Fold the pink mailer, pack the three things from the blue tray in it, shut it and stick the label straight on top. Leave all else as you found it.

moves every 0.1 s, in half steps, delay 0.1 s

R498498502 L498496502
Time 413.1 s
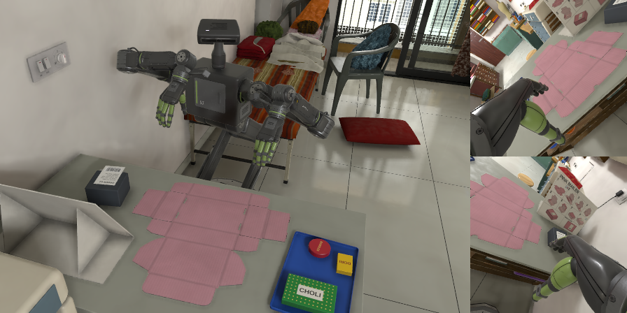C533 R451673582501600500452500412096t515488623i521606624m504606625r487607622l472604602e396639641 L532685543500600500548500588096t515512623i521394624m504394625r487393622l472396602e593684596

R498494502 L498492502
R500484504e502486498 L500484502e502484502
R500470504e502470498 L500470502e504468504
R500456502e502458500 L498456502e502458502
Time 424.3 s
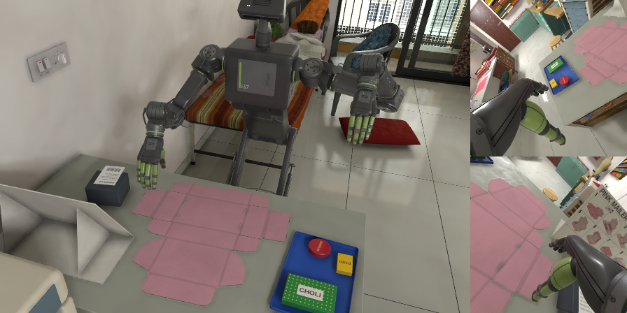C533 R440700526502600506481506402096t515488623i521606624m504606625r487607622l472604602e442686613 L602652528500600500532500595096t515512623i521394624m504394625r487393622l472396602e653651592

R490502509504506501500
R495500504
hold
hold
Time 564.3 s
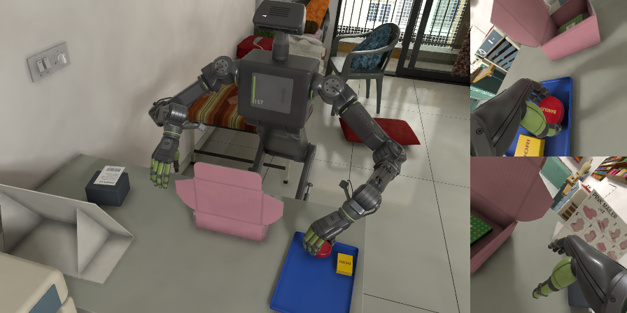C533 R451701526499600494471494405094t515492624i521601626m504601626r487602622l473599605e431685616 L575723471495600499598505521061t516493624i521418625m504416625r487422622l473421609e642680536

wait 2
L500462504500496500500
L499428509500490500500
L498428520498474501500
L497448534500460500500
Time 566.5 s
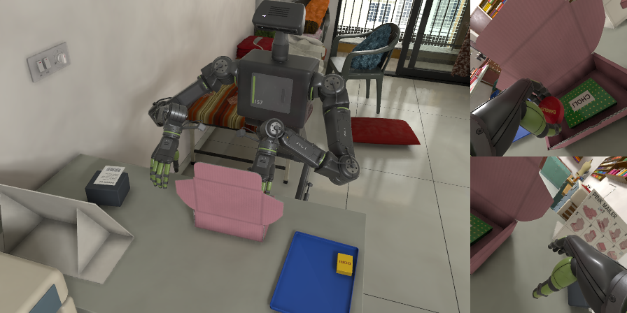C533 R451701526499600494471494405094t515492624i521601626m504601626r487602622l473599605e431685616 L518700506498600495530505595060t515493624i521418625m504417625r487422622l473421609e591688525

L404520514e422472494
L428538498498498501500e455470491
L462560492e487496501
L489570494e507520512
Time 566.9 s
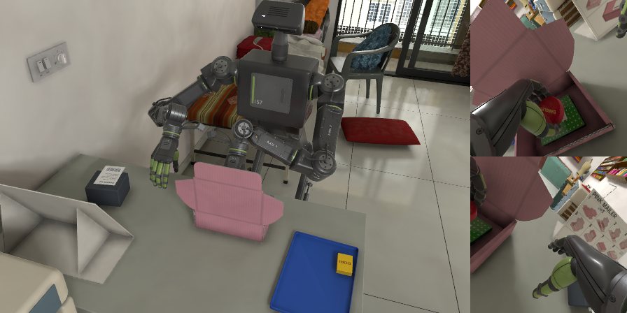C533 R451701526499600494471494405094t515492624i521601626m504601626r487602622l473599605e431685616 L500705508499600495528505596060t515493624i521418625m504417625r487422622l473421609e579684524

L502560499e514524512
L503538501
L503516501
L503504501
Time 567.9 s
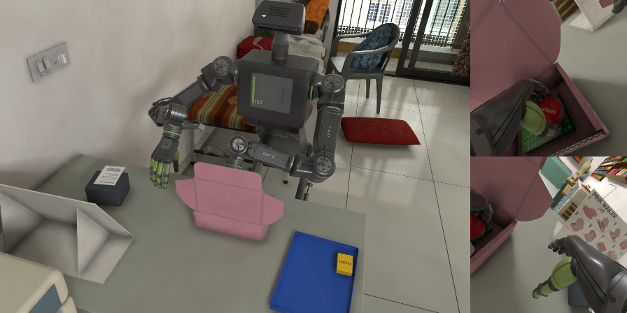C533 R451701526499600494471494405094t515492624i521601626m504601626r487602622l473599605e431685616 L498718507499600495528506596060t515493624i521418625m504417625r487422622l473421609e581688527

L504496500
hold
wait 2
L503500501
hold
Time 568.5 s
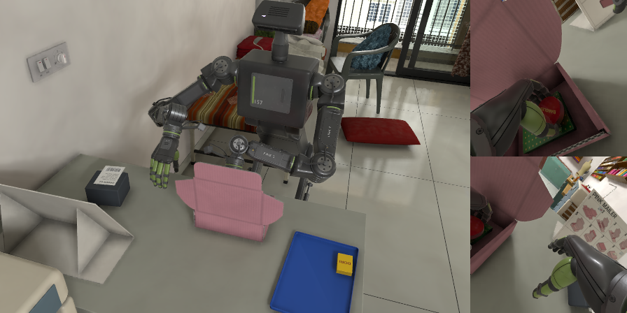C533 R451701526499600494471494405094t515492624i521601626m504601626r487602622l473599605e431685616 L498718507499600495528506596060t515493624i521418625m504417625r487422622l473421609e581688527

L503500501
Lt500488500i499506500m501504500
Lt500496500i500502500m500501500r500501500
Lt500501500i500499500m500499500r500499500l500499500
Lt500503500i500497500m500497500r500497500l500497500
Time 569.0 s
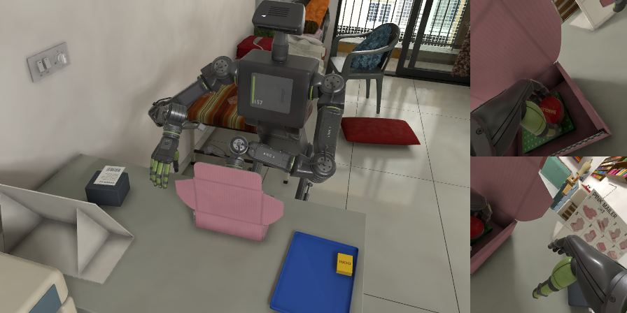C533 R451701526499600494471494405094t515492624i521601626m504601626r487602622l473599605e431685616 L498718507499600495528506596062t515494624i521418625m504416626r487422622l473421609e581688527

hold
hold
Lt500502500i500494500m500496500r500489500l500492500
Lt500501500r500490500
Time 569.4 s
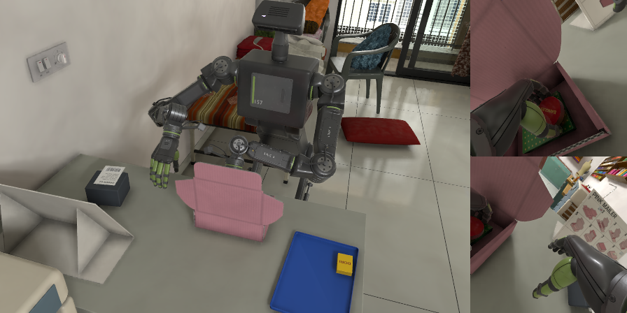C533 R451701526499600494471494405094t515492624i521601626m504601626r487602622l473599605e431685616 L498718507499600495528506596067t515496624i521415625m504413625r487419622l473418609e581688527

hold
Ll500497499
L503492501
L503466503
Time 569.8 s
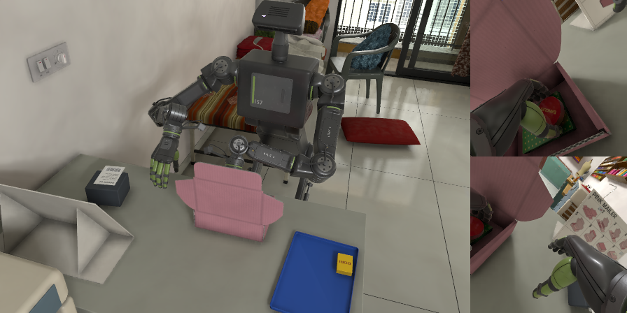C533 R451701526499600494471494405094t515492624i521601626m504601626r487602622l473599605e431685616 L498718507499600495528506596072t515497624i521410625m504410625r487409622l473409609e581688527

L506436504
L528422504l500499500
L555426501
L588448493e567484479
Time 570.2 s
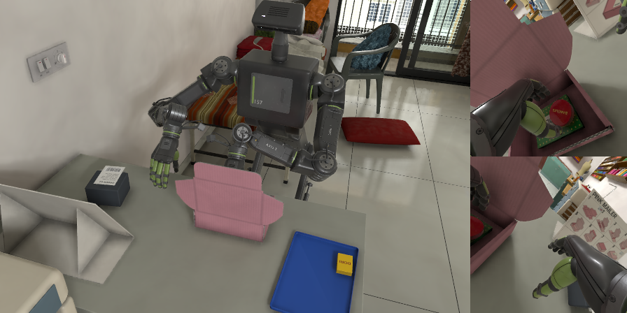C533 R451701526499600494471494405094t515492624i521601626m504601626r487602622l473599605e431685616 L502705508498600494528506596072t515497624i521410625m504410625r487409622l473408608e581684524

L614470487e600492484
L624486481e617498495
L624496474e623496505
L622498471e628490516
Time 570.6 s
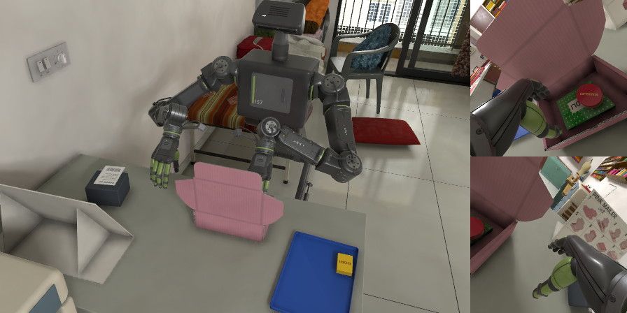C533 R451701526499600494471494405094t515492624i521601626m504601626r487602622l473599605e431685616 L530699503498600494528506596072t515497624i521410625m504410625r487409622l473408608e608682522

L618498470e627482525
L620500470
L618502466503498501500m500499500
L613502455
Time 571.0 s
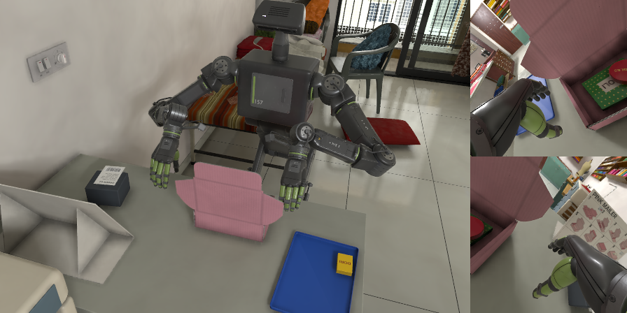C533 R451701526499600494471494405094t515492624i521601626m504601626r487602622l473599605e431685616 L552700497498600494528506596072t515497624i521410625m504410625r487409622l473408608e630679527

L608506442t500501500i500498500m500498500r500498500l500499500
L597510427
L585514417t500502500i500497500m500498500r500497500l500498499
L571516405t500502500m500498500
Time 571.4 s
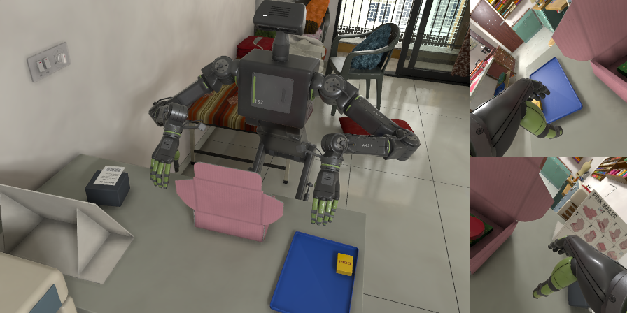C533 R451701526499600494471494405094t515492624i521601626m504601626r487602622l473599605e432685616 L577702480498600496528505596076t515498624i521408625m504408625r487407622l473408608e653667539

L561518397t500503500i500497500m500497500r500497500l499496498
L555520393e485502485
L548520402i500499500e479506481
L527510441497498499500
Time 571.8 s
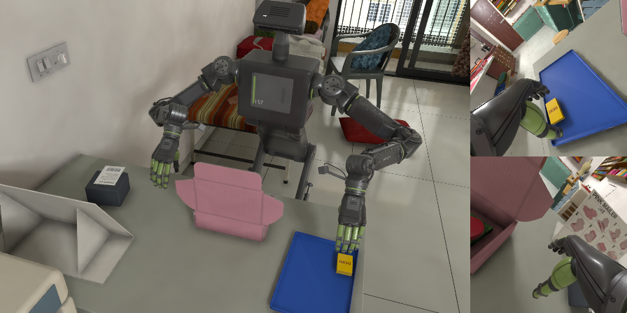C533 R451701525499600494471494405094t515492624i521601626m504601626r487602622l473599605e431685616 L590707457497600496528505596081t515501624i521405625m504405625r487404622l473407608e651667537

L506502482
hold
hold
hold
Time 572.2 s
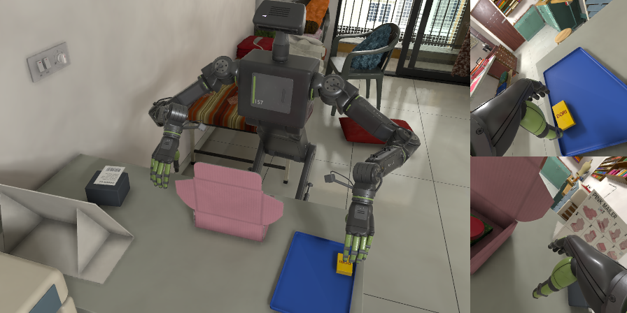C533 R451701526499600494471494405094t515492624i521601626m504601626r487602622l473599605e431685616 L591707454498600495527506596081t515501624i521405625m504405625r487404622l473407608e651667536

hold
L497498503
L495498504
hold
hold
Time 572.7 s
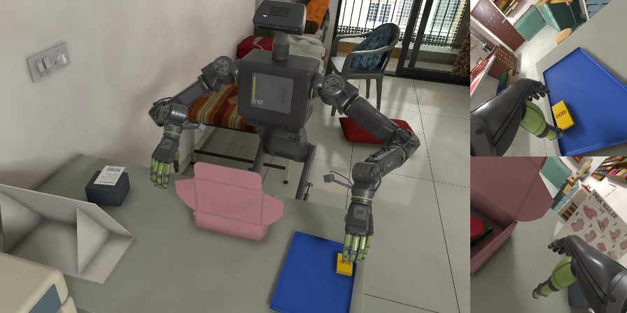C533 R451701526499600494471494405094t515492624i521601626m504601626r487602622l473599605e431685616 L590708454498600495527506596081t515501624i521405625m504405625r487404622l473407608e650668536

hold
L501524502
L501550502499502498500
L501556502
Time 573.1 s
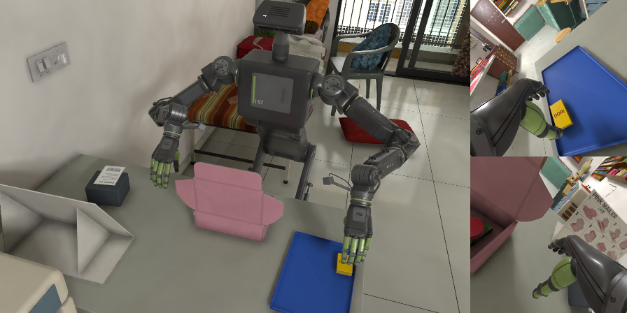C533 R451701526499600494471494405094t515492624i521601626m504601626r487602622l473599605e431685616 L590712455498600495527505596081t515501624i521405625m504405625r487404622l473407608e650668536

L501548502
L501538502
L499528503
L499512503500500500500
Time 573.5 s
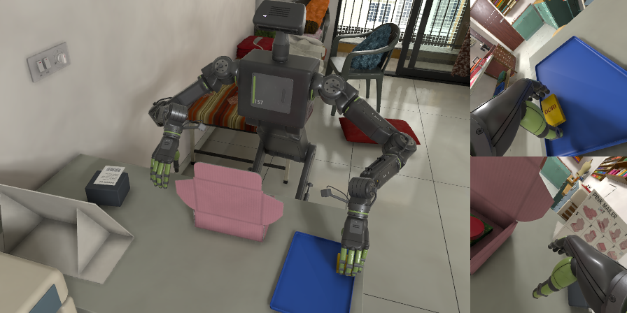C533 R451701526499600494471494405094t515492624i521601626m504601626r487602622l473599605e431685616 L590723454499600495528506596081t515501624i521405625m504405625r487404622l473407608e649673538

hold
hold
Lt500494500i500506500m500506500r500505500l500506501
Lt500488500i500512500m500512500r500511500
Lt500488500i500512500m500512500r500511500l499505501
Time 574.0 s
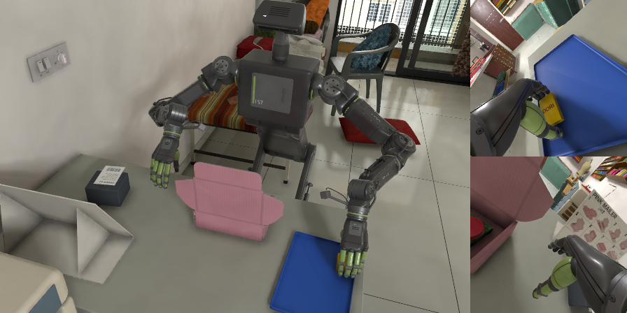C533 R451701526499600494471494405094t515492624i521601626m504601626r487602622l473599605e431685616 L590723455499600495528505596079t515500624i521407625m504406625r487405622l473409609e649673538

Lt500497500i500502500m500501500l499500499
Lt500491500i500501500r501500500l499498499
Lt501485500i500504500m500500499r500501500l499497498
Lt500485499i500506500m500502499r500501500l499496498
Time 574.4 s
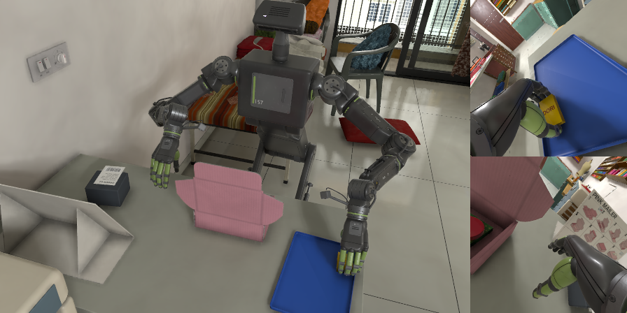C533 R451701526499600494471494405094t515492624i521601626m504601626r487602622l473599605e431685616 L590723455499600495528505596067t515495624i521413625m504413626r487414622l474418611e649673538

Lt500485499i500509500m500506499l499499498
hold
hold
Lm500505500
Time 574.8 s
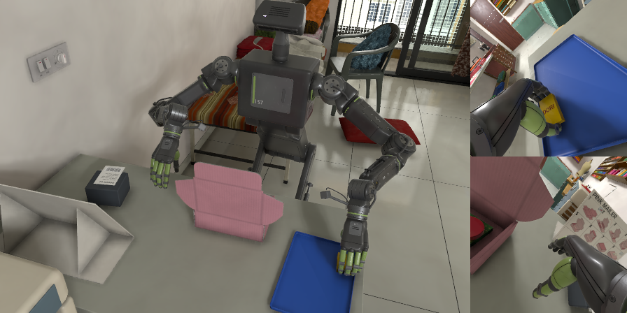C533 R451701526499600494471494405094t515492624i521601626m504601626r487602622l473599605e431685616 L590723455499600495528505596065t516492624i521413625m504413625r487413622l473418610e649673538

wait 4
L501496502
hold
L501496502
hold
Lt498486499
L499490503
L498460505
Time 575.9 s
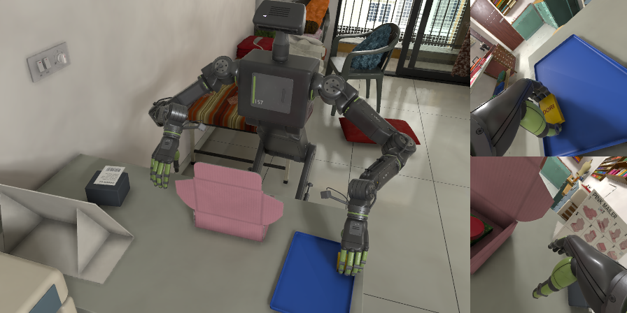C533 R451701526499600494471494405094t515492624i521601626m504601626r487602622l473599605e431685616 L590723455499600495528505596065t515493624i521413625m504413625r487413622l473417609e649673538

L494428516
L476426551
L457440589t501485500r501502500
L447454607
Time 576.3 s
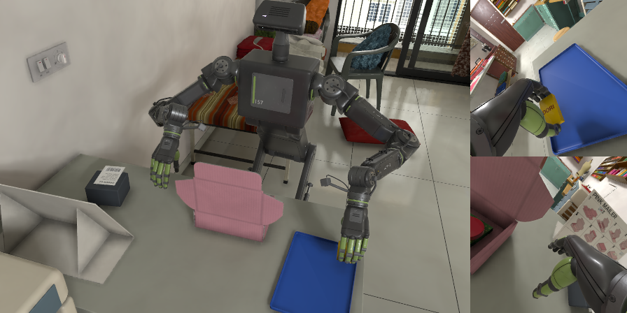C533 R451701526499600494471494405094t515492624i521601626m504601626r487602622l473599605e431685616 L587710462499600495528505596065t514493624i521413625m504413625r487413622l473417609e653668539

L440460610
L429468605e486506486
L416474594503502501500
L399478579
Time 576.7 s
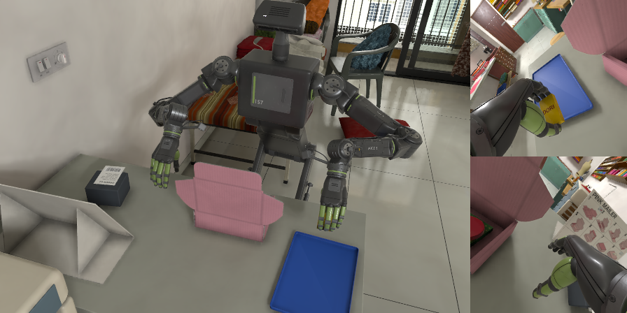C533 R451701526499600494471494405094t515492624i521601626m504601626r487602622l473599605e431685616 L575703482499600494528506596065t515493625i521413625m504413625r488413622l473417609e653668539

L385486567
L378492551
L374496540
L376500535
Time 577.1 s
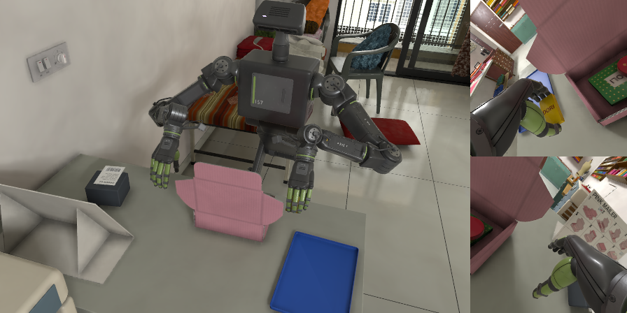C533 R451701526499600494471494405094t515492624i521601626m504601626r487602622l473599605e431685616 L548700498498600495528505596065t515493625i521413625m504413625r488413622l473417609e624681525

L379504531e370516474
L394516516e395508487
L415534503498502501500
L449558497
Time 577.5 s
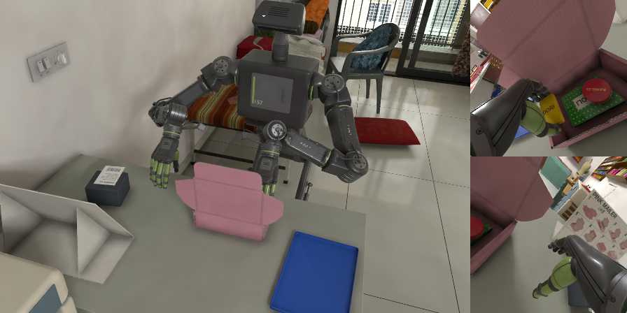C533 R451701526499600494471494405094t515492624i521601626m504601626r487602622l473599605e431685616 L523703503499600495528505596065t515493625i521413625m504413625r488413622l473417609e600684522

L481574497
L498564496
L504542498
L503520501
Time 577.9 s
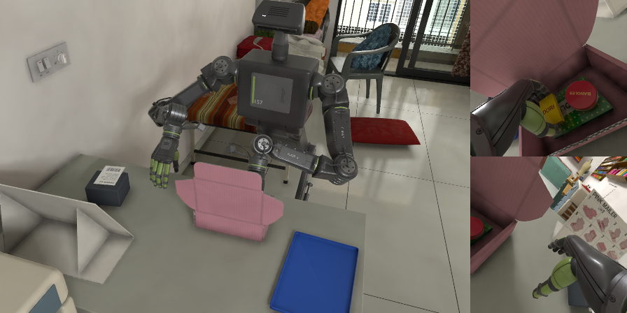C533 R451701526499600494471494405094t515492624i521601626m504601626r487602622l473599605e431685616 L517715502499600495529505596065t515493625i521413625m504413625r488413622l473417609e600689525

L503506501
hold
hold
hold
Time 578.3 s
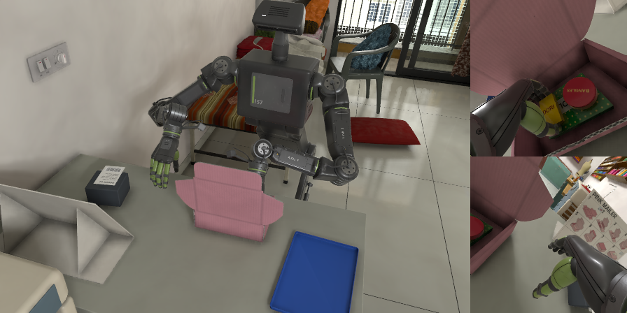C533 R451701526499600494471494405094t515492624i521601626m504601626r487602622l473599605e431685616 L518718502498600495529505596065t515493625i521413625m504413625r488413622l473417609e601690526

hold
hold
L503498501
Lt502485499r499502500
L503498501
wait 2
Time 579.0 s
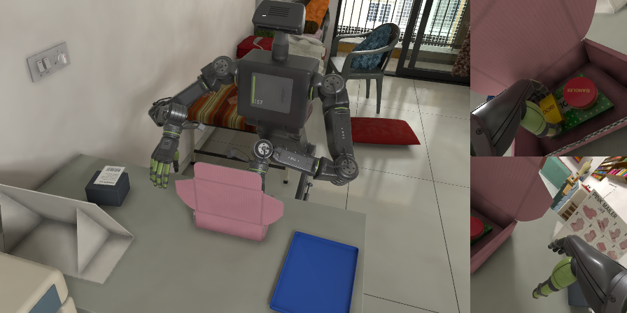C533 R451701526499600494471494405094t515492624i521601626m504601626r487602622l473599605e431685616 L518718502498600495529505596065t516493625i521413625m504413625r487413622l473417609e601690526

hold
Lt499485499m501504500
Lt500493500i500504500m500502500r500501500
Lt501500500i500501500m499500500r500501500
Lt500502500i500498500m500498500r500498500l500498500
Lt500504500i500496500m500496500r500495500l500495500
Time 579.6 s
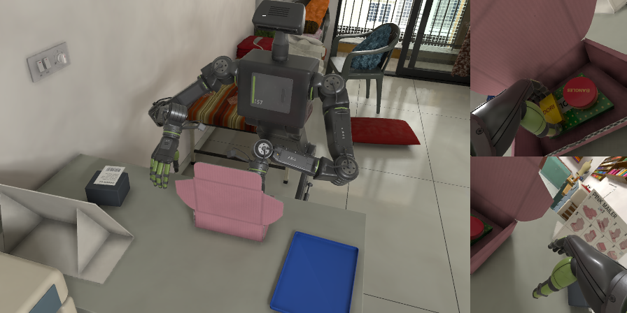C533 R451701526499600494471494405094t515492624i521601626m504601626r487602622l473599605e431685616 L518718502498600495529505596067t517494625i521413625m504413625r487413622l473417609e601690526

hold
Ll500496500
L503484501t499501500i500499500l500494499
L503458503e492482486
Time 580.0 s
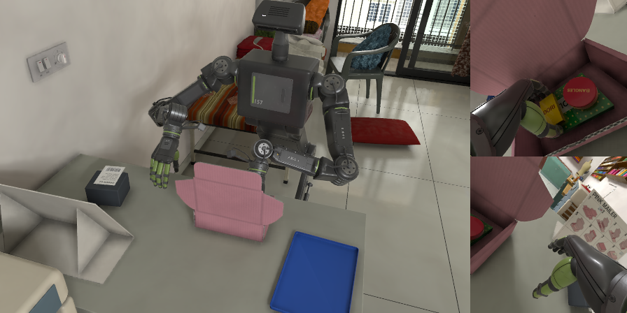C533 R451701526499600494471494405094t515492624i521601626m504601626r487602622l473599605e431685616 L518718502498600495529505596073t516497625i521409625m504409625r487408622l473411609e601690526

L510434504e496472480
L527422502r501500500e507468480
L556432498
L593456494
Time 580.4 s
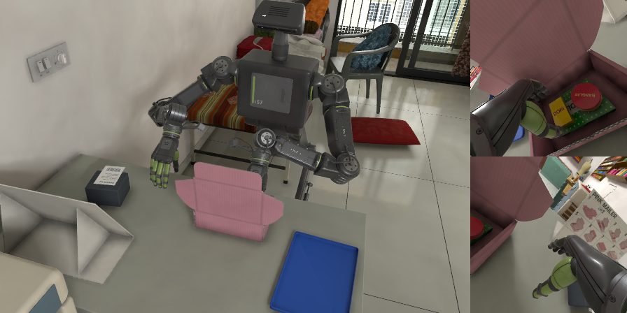C533 R451701526499600494471494405094t515492624i521601626m504601626r487602622l473599605e431685616 L520706502498600495529505596074t515498625i521409625m504409625r487408622l473408608e601685523

L614476487
L618488481
L616494477
L616498476e621460541
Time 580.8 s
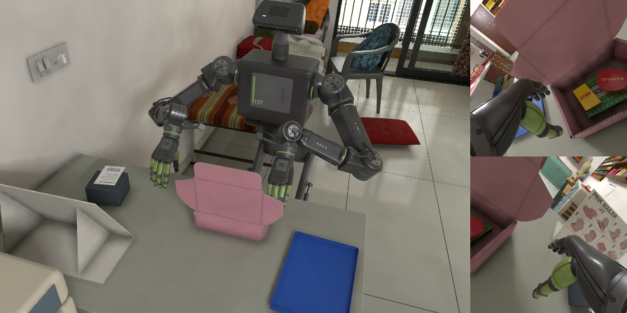C533 R451701526499600494471494405094t515492624i521601626m504601626r487602622l473599605e431685616 L542700499498600495529506596074t515498625i521409625m504409625r488408622l473408608e622681525

L617498473e623446551
L614498472e613438559
L589498480
L542498491
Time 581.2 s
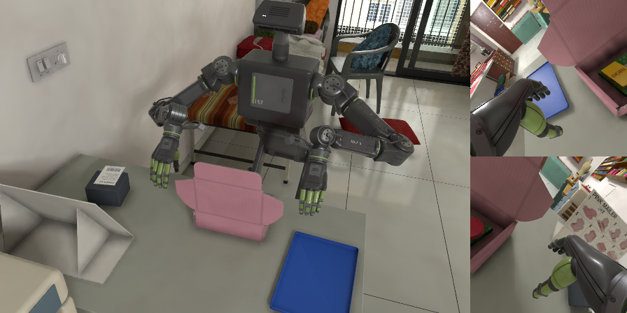C533 R451701526499600494471494405094t515492624i521601626m504601626r487602622l473599605e431685616 L568700493498600495529505595074t515498625i521409625m504409625r488408622l473408608e649670536

L508498499
hold
hold
hold
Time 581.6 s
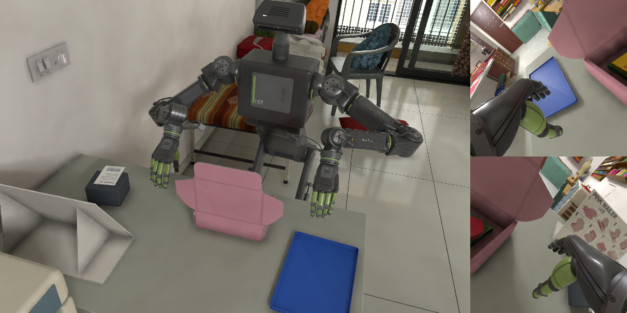C533 R451701526499600494471494405094t515492624i521601626m504601626r487602622l473599605e432685616 L573700492498600495529505595074t515498625i521409625m504409625r488408622l473408608e654667539

hold
L499498503
hold
L499498503
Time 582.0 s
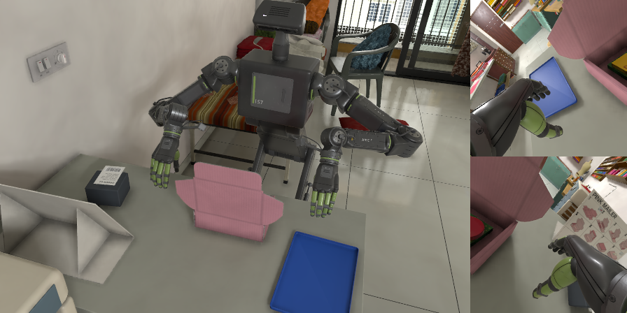C533 R451701526499600494471494405094t515492624i521601626m504601626r487602622l473599605e432685616 L573700492498600495529505596074t515498625i521409625m504409625r488408622l473408608e654667539

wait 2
Li500499500
Lt500503500i500495500m500497500r500507499l499500500
Lt500508500i501490500m501492500r500526491l502518503
Lt500512499i502491500m502488500r501546470l506545490
Lt500511498i502492499m502488500r502542451l507550464
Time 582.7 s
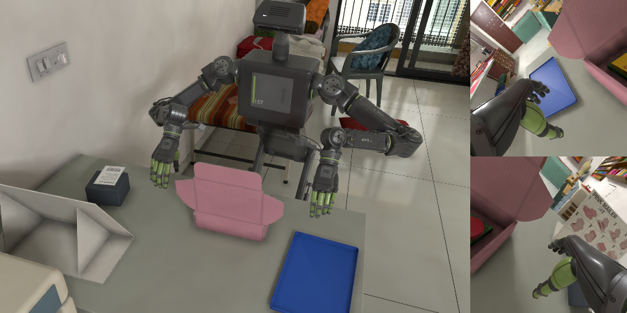C533 R451701526499600494471494405094t515492624i521601626m504601626r487602622l473599605e432685616 L573700492498600495529505596087t515504625i522400626m504403626r488428616l474421612e654667539

Li501495499r501522458l502530449
Lr501505477l500506464
Ll500497488
Lr501500498l501500498
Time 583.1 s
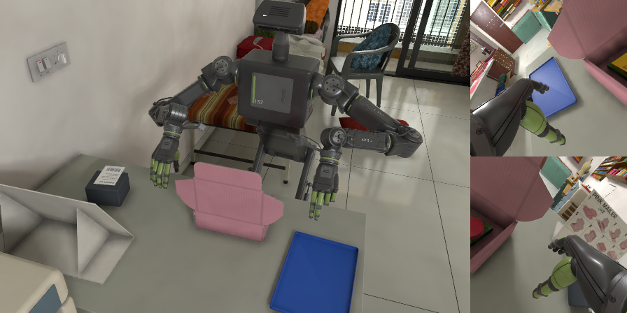C533 R451701526499600494471494405094t515492624i521601626m504601626r487602622l473599605e432685616 L573700492498600495529505596096t515512623i523395624m506394626r490460569l478462563e654667539

Lr500500498l501500498
Ri500501500
Rt500499500i501502500m500501500r500487500l500497501
Rt500497499i502503499m501503500r501458489l502472504 Ll500499499
Rt501496499i502503499m502504500r503441460l506446488
Ri502504499m502504500r502458451l506446459
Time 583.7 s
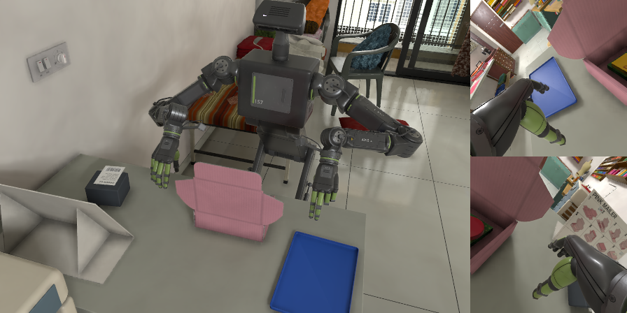C533 R451701526499600494471494405096t515490624i522602626m505603626r488570616l474580610e432685616 L573700492498600495529505596096t515512623i523395624m506394626r490460566l479461560e654667539

Rr501484459l503471454
Rt500499500r501498481l501495472
Rl500502489
hold
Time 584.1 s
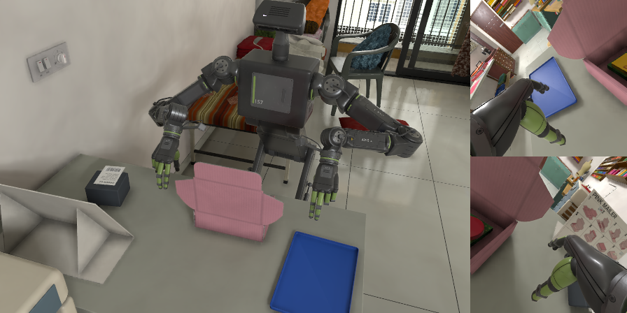C533 R451701526499600494471494405096t515488623i524605624m506606626r489540568l478538565e432685616 L573700492498600495529505596096t515512623i523395624m506394626r490460566l479461560e654667539

Rr500500499l500501497
hold
hold
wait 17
R493484477498500479500t500507502i500493501m500495500 L490484476510498518500t500493502i500505501m500505500
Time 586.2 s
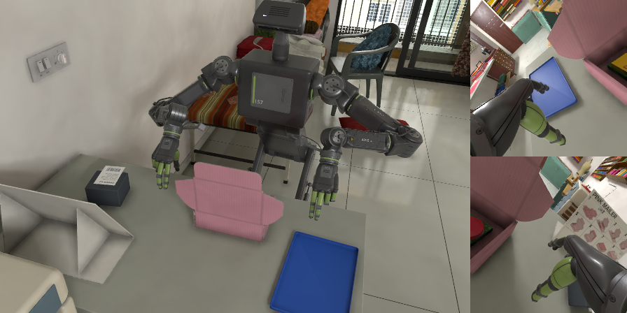C533 R451701526499600494471494405096t515488623i524606624m506606626r490540566l478539560e432685616 L573700492498600495529505596096t515512623i523395624m506394626r490460566l479461560e654667539

R483468453498500458500t500513502i500487501m500489500 L479470450522496536500t500490502i500511501m500511500
R479462444496500450500t500513501i500488500m500489499 L475462439525498544500t500491501i500511500m500511499
R481462443494500450500t500510500i500492500m500489500 L475464441523498545500t500489500i501507499m500511500
R482464447495500452500i500495500m500488500 L476464443523496545500t500490500i501508499m500512500
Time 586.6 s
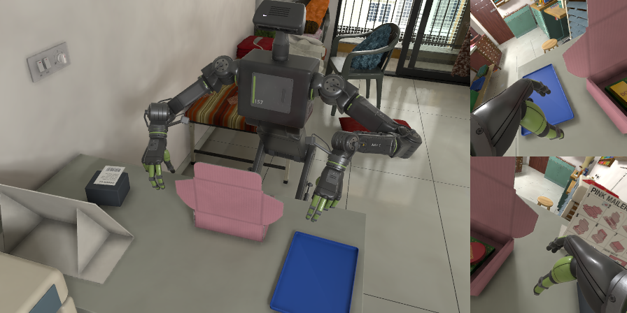C533 R449695516528596493470502405079t515500625i524592625m506595625r490540566l478539560e433684610 L567694482473596510527498596081t515502625i523407626m506405625r490460566l479461560e652667538

R484464446495502452500i500489500m500488500 L475464445523496545500t500489500i500511500m500512500
R489466444497502451500t500502498i500488500m500488500 L467466447523498545500t500488500i500512500m500512500
R501470445496500454500t500508499i500488500m500488500 L457468453520498542500t500489500i500512500m500512500
R536480452496500469500t500511500i500488500m500488500 L435480479513498527500t500490500i500512500m500512500
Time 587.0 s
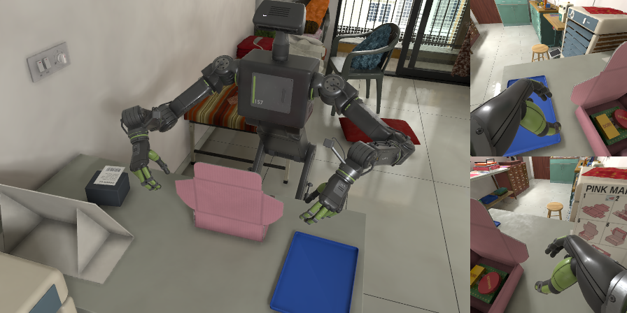C533 R448687503561579490471510405059t515506625i524580625m506580625r490540566l478539560e436681599 L559686470443578525527489596053t515488625i524420626m506420625r490460566l479461560e646671534

R565490464498502486500t500511500i500495500m500495500 L421488507505498513500t500491500i500505500m500505500
R550494484t500511500i500494500m500495500 L445494514t500492500i500505500m500505500
R519496499t499510500 Lt500498499m500503499r500500499l500500499
Rt500502499i500496499m500496499r500500499l501500499 Lt500497500i500503500m500503500r500499500
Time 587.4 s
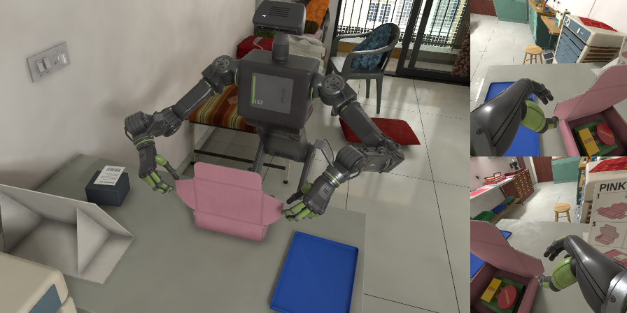C533 R457685496569572489472512405034t515521624i524570626m506570625r490540566l478539560e441682592 L547683469436571528527488595032t515477624i524430626m506430625r490460566l479461560e637675529

Rt500503500i500499500m500499500r500501500l501500500 Lt500497499i500502499
Rt500504499i500498499m500498499l500500499 L499498503t500491498i499504499m500503499r500499498l500500498
Rt501511498i499495499m500495498r500500498l500500498 L499498503t500499500i500501500m500501500r501500500l501500500
R499498503t500501500i500499500m500499500r500499500l500500499 Lt500496499i500503500m500503499r500500499l501500499
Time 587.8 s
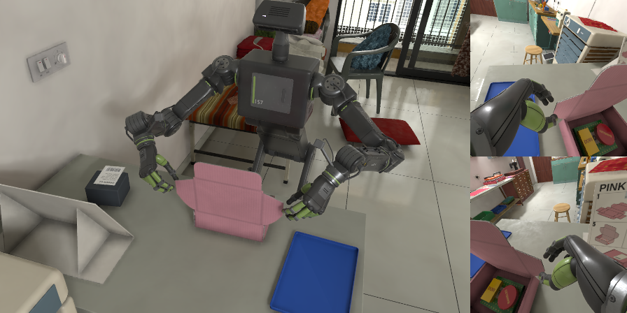C533 R457685496569572489472512405028t515525624i524567625m506568625r490541566l479539559e441682592 L547683470436571528527488595024t515472623i523433625m506432625r490459565l478461558e637675529

R498498501t500505499i500498500m500498500r500500499 Lt500504502i500498501m500498501r500500501l500500501
Rt499496501i500504501m500504501r500500501l500500501 Lt500503501l500500501
R499498503m500503501
hold
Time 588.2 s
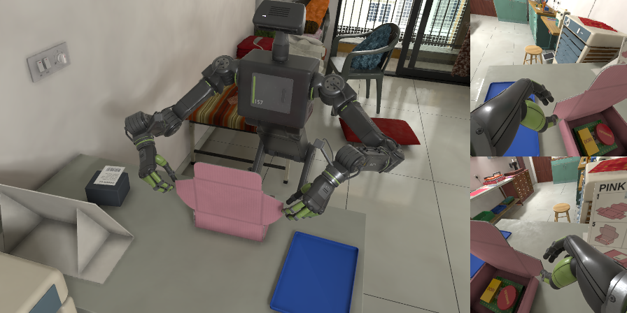C533 R457685496569572489472512405027t515526624i523568625m506568625r490540566l478539559e441682591 L547683470436571528527488595029t515475624i523432626m506431625r490459566l479461559e637675529

hold
R514498498t500502500i500499500m500499500 L485498506t500496499i500503499m500502499
R531498496499500498500t501507499i500496499m500497499r500500499l501500499 L470498510t500491499i500505499m500504499r500500498l500500499
R538500493t500504500i500495500m500495500r500500501l501500500 L463498511t500495500i500505500m500505500r500501500l501500500
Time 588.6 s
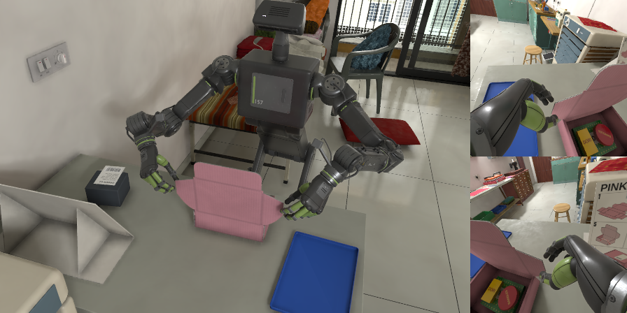C533 R459685495569572489472512405027t515526624i523568625m506568625r490540566l478539559e441682591 L544683470436571528527488595026t515473624i523433625m506432625r490459566l479461559e636675529

R534498494t500503500m500495500 L467498509i500504500l500500501
R521496498t500501501i500497501r500500501l500500501 L479496507t500502500i500499500m500499500r500500501l500500501
Rt500501500i500499500 L493496505500500500500t500494499i500502499m500502499r500500499l500500499
Rt500508498i500496498m500496498r500500498l500500499 Lt500499500i500501500m500502500r500499500l501500500
